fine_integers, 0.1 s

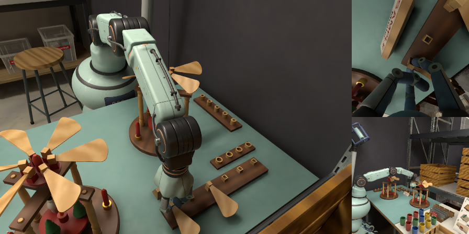R 648 -99 845, -5 0 -100, 100 1 -5, 20, tips 0 28 103, 11 6 148, -12 6 147. Base. Camera 958 -308 1432, -65 44 -62, 53 84 4
64809,-9874,84455,-21821,-22126,498,1999,0,2800,10273,1133,567,14767,-1198,583,14733,0,0,0

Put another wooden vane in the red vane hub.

64778,-9897,84432,-21820,-22122,506,477,0,2807,10267,-158,273,14071,189,289,14043,-22,-9,1
